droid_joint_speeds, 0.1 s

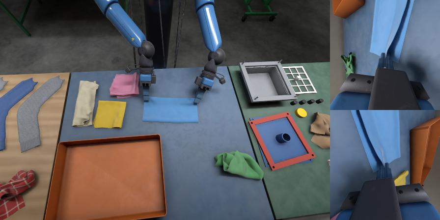R joints -46 -14 84 -43 -46 -20, 393 -48 35, 68 0 -74, 74 -1 68, 2. L joints 18 -21 87 49 -39 -148, 400 210 34, 66 -28 -69, -72 1 -69, 2. Torso joints 840. Base. Camera 738 10 704, -39 5 -92, 0 100 6

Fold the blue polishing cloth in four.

[-0.07, -0.01, -0.08, -0.17, 0.04, 0.22, 1.00, 0.02, -0.01, -0.05, 0.11, 0.05, -0.16, 0.99, 0.000, 0.000, 0.000, 0.00]
